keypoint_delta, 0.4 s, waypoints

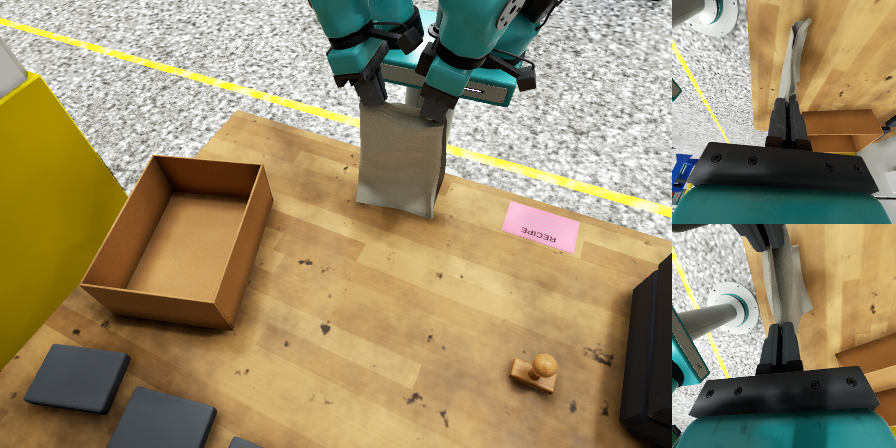R 38 454 579, 31 94 -15, -43 0 -90, 3. L 131 446 531, -18 98 8, -43 0 -90, 3. Camera 671, -4 82 58, 100 5 0

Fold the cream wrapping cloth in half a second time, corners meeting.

R471507466517492486521492495 L469492467522503495518503487
